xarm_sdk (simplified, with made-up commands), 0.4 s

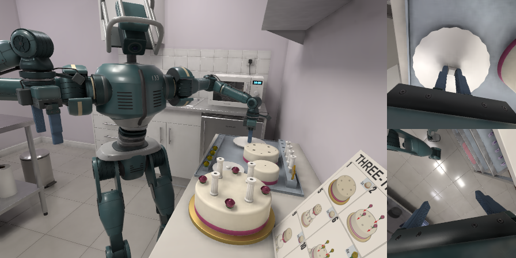R 302 -307 252, 0 0 -100, 96 29 0, 110. L 174 595 35, 0 -1 -100, 64 -77 0, 19. Base. Camera 927 -282 438, -79 53 -30, 54 84 4
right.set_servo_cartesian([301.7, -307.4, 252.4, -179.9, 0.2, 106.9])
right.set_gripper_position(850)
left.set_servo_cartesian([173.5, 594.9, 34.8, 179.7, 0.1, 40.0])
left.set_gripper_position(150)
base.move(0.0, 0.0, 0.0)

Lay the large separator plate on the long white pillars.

right.set_servo_cartesian([301.6, -307.6, 252.4, -179.9, 0.2, 106.9])
left.set_servo_cartesian([186.2, 577.4, 99.6, 179.7, 0.1, 39.9])
left.set_gripper_position(85)
base.move(0.2, -0.1, 0.0)
